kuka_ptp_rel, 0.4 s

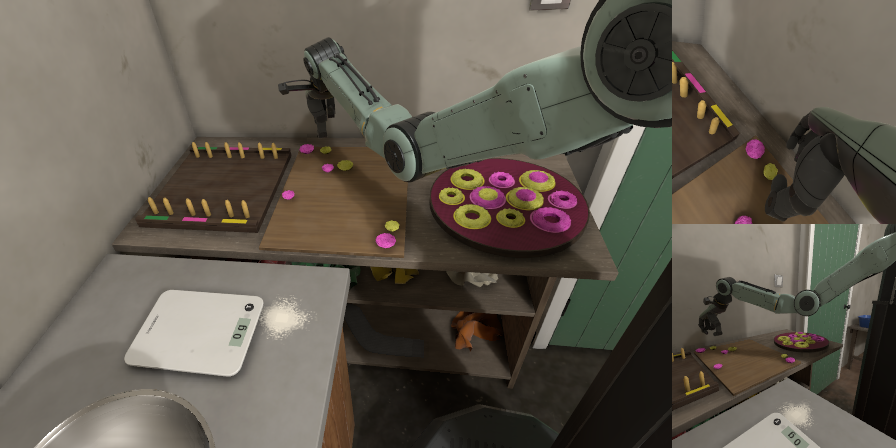R joints 47 46 60 -13 -72 21, 593 -584 90, -1 1 -100, 38 -92 -2, 30, tips 22 22 129, 22 90 130, 8 52 89, -13 48 79. Torso joints 663. Base. Camera 251 389 642, 24 -72 -66, -97 -25 -8

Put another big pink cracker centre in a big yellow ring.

PTP_REL {A1 -1.80, A2 8.29, A3 -16.31, A4 -1.39, A5 7.98, A6 2.90}
GRIP(30.2)
